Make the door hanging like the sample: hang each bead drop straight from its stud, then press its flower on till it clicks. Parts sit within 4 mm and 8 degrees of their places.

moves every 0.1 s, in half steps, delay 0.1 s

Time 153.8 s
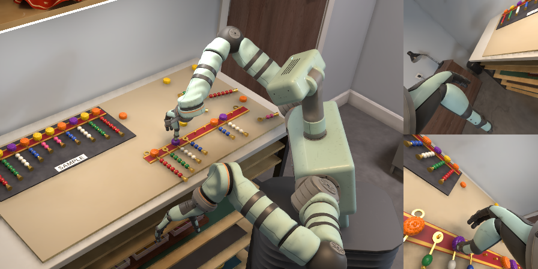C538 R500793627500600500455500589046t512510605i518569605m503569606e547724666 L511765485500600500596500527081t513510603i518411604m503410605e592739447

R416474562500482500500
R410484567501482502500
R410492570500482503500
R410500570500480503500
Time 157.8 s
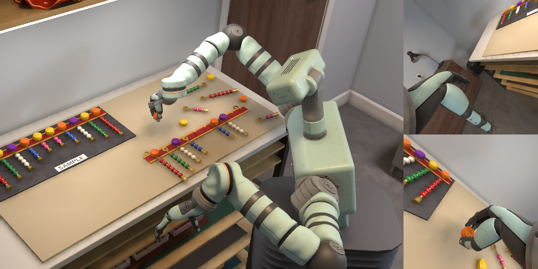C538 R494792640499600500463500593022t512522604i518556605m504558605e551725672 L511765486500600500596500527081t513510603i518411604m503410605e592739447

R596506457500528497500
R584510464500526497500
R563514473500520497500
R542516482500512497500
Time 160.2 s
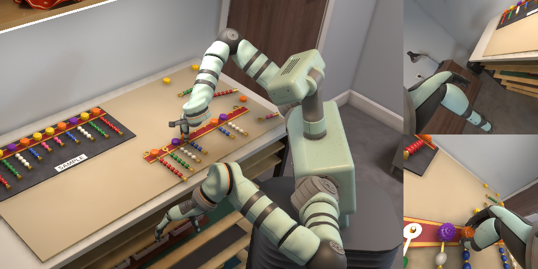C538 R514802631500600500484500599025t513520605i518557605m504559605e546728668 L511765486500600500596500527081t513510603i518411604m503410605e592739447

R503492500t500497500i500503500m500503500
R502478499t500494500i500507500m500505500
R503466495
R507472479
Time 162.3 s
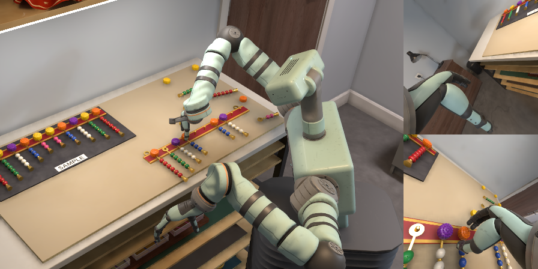C538 R514797630500600500484500599038t513514605i518565606m503564607e548725668 L511765486500600500596500527081t513510603i518411604m503410605e592739447

R501522502
R500518500
R501510502
hold
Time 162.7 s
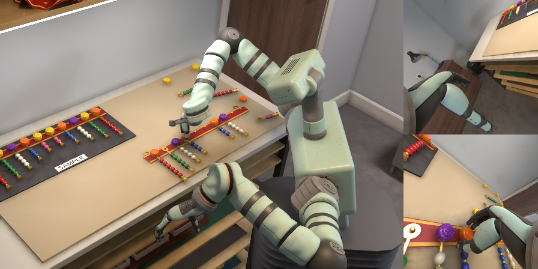C538 R514802630500600500484500599038t513514605i518565606m503564606e546728668 L511765485500600500596500527081t513510603i518411604m503410605e592739447

hold
hold
Rt500503500i499495500m500496500
Rt500506500i499493500m500494500
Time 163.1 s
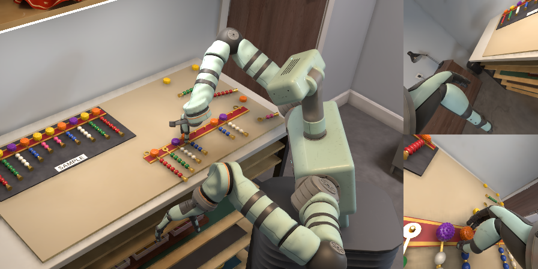C538 R514802631500600500484500599038t513514605i518565606m503564606e546728668 L511765486500600500596500527081t513510603i518411604m503410605e592739447

Ri500493500m500494500
Rt500505500i500493500m500494500
Rt500505500i500492500m500494500
Rt500505499i500498499m500499499
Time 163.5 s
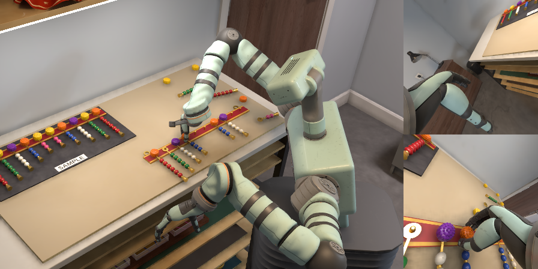C538 R514802631500600500484500599025t513520605i518557606m503558606e546728668 L511765486500600500596500527081t513510603i518411604m503410605e592739447

Rt500502500i500495499m500498499
Rt500506499i500493498m500497499
Rt500510497i499490497m500495498
Rt500511497i499489497m500494498
R503496500
R503494500
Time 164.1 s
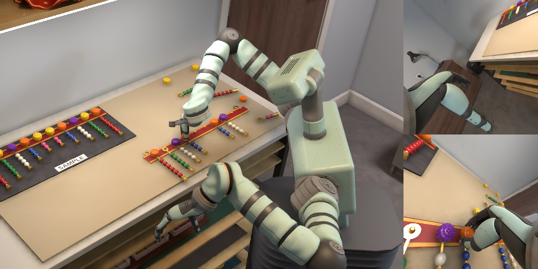C538 R514802631500600500484500599022t513521604i518555606m503556605e546728668 L511765486500600500596500527081t513510603i518411604m503410605e592739447

R503492500
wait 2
Rt500508498i500493498m501496499
R504496499t500503500i500498500m500499500
Rt500499500i500501500m500501500
Rt500499500i500501500m500501500
R502496499t500498500i500501500m500502500
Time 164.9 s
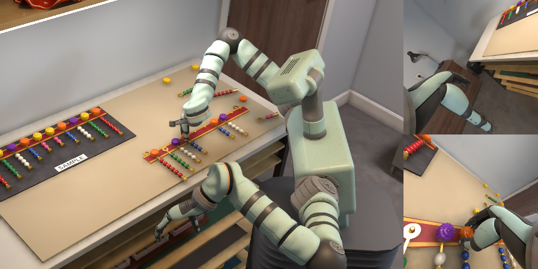C538 R514802631500600500484500599025t514520605i518557606m503558606e546728668 L511765486500600500596500527081t513510603i518411604m503410605e592739447

R501490502t500497500i500501500m500502500
R504476505t500495500i499505499m500504499
R504464512t499497500i499506499
R510460535500504500500i499504499
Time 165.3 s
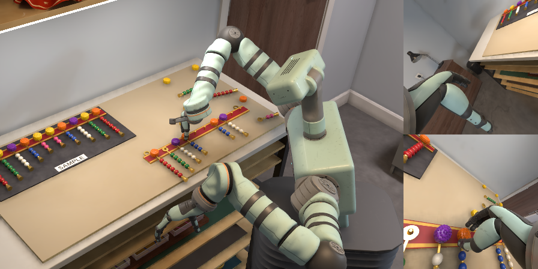C538 R515798632500600500484500599033t513516605i518561606m503562605e549725669 L511765485500600500596500527081t513510603i518411604m503410605e592739447

R516460562500510500500
R520468589500512500500i500499500m501500500
R525478608500514500500
R527490614500516500500
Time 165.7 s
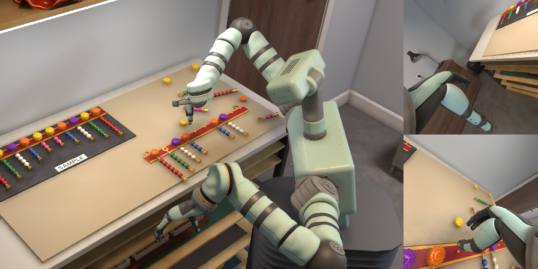C538 R519791649500600499492501600034t513516605i517562605m504563605e562722683 L511765486500600500596500527081t513510603i518411604m503410605e592739447

R528502611502516499500
R524512601502514499500t500501500
R522518585503512500500
R517520563503510500500
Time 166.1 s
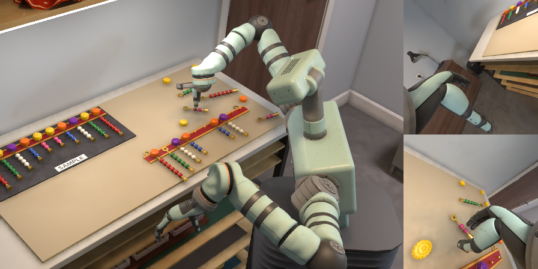C538 R524793671500600499503501600033t513516605i518562605m504563605e576728695 L511765486500600500596500527081t513510603i518411604m503410605e592739447

R511518542503506500500
R505510522
R502502506500502500500
R503498500
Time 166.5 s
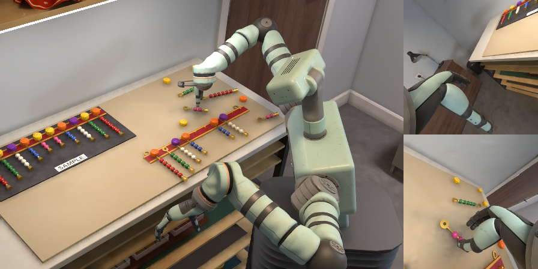C538 R525796677500600500506500600033t513517605i518562605m504563605e579730698 L511765486500600500596500527081t513510603i518411604m503410605e592739447

hold
hold
hold
R500518500t500506500i500494500m500495500
R500538500
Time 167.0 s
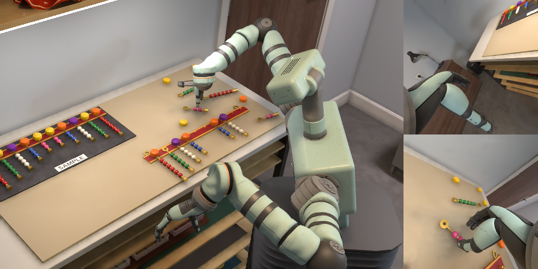C538 R525798677500600500507500600031t513518605i518561606m504562605e578730698 L511765486500600500596500527081t513510603i518411604m503410605e592739447

R502536499i500494500m500495500
R502526499t500505500i500494500m500495500
R503512500t500505500i500494500m500495500
Ri500494500m500495500
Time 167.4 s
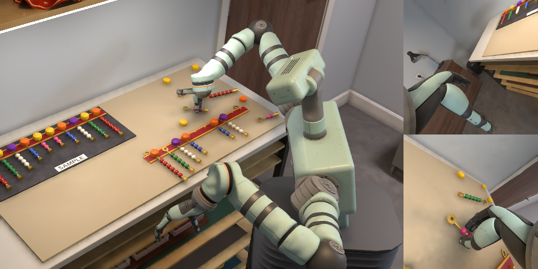C538 R525805677500600500507500600019t513524605i517554606m504556605e576732698 L511765486500600500596500527081t513510603i518411604m503410605e592739447

R503498500t500505500i500494500m500495500
Rt500501500i500499500m500495500
Rm500495500
Rt500508498i500493498m500499499
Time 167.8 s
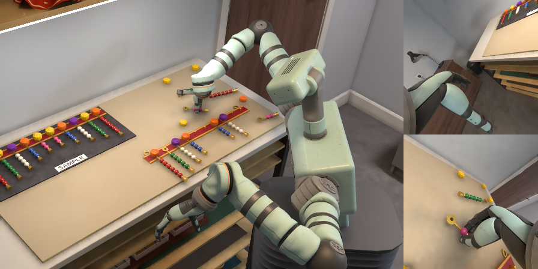C538 R525805677500600500507500600013t513525605i518551606m504551606e576732698 L511765486500600500596500527081t513510603i518411604m503410605e592739447

Rt501514495i500489496m500498498
Rt502519493i499487495m500496497
hold
Rm500495498
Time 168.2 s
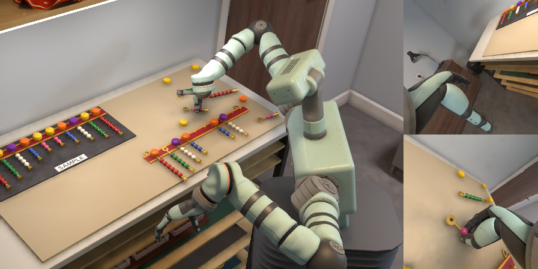C538 R525805677500600500507500600010t513527604i517549606m504551605e576732698 L511765486500600500596500527081t513510603i518411604m503410605e592739447

R503492500t502517494
R502472499500502500500
R502452490500506500500
R507446464500518500500
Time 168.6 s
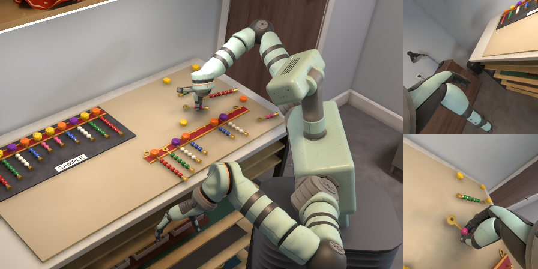C538 R525800676500600500509500600010t513527604i517550606m504551605e577731697 L511765486500600500596500527081t513510603i518411604m503410605e592739447

R512452434500532500500
R516468411500544500500
R517484397502552499500
R517494394502554499500
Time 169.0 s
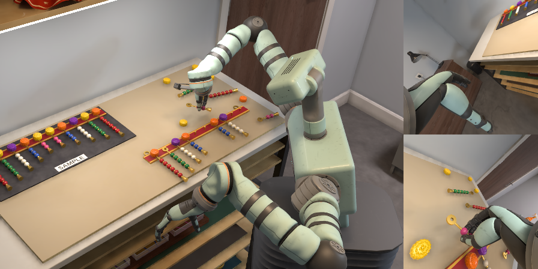C538 R528793658500600500539500592010t513527604i517550606m504551605e565726687 L511765486500600500596500527081t513510603i518411604m503410605e592739447

R517502394500554500500
R518506404497548500500
R516510421497540500500
R512516444497530500500
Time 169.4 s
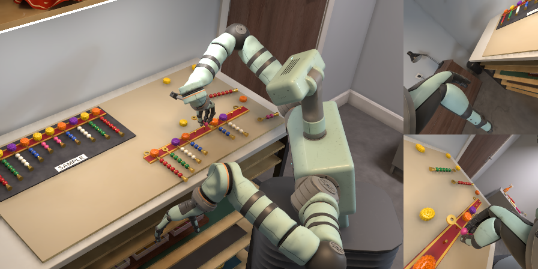C538 R531794637500600501569499572010t513527604i517550606m504551605e551730677 L511765486500600500596500527081t513510603i518411604m503410605e592739447

R508520465497520500500
R505514483
hold
hold
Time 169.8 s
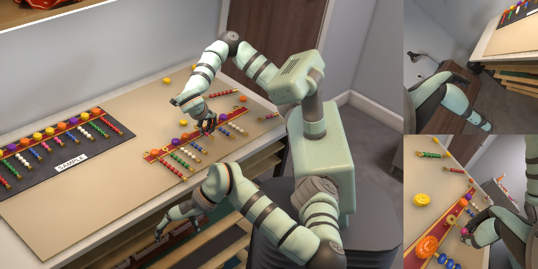C538 R531797632500600500575500566010t513527604i517550606m504551605e548734676 L511765486500600500596500527081t513510603i518411604m503410605e592739447

hold
R500512500
R496524498
R499520498
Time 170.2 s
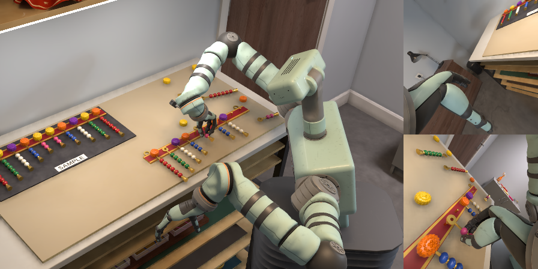C538 R531800632500600500575500566010t513527604i517550606m504551605e547736675 L511765486500600500596500527081t513510603i518411604m503410605e592739447

R504510502
R505504503
R505502503
hold
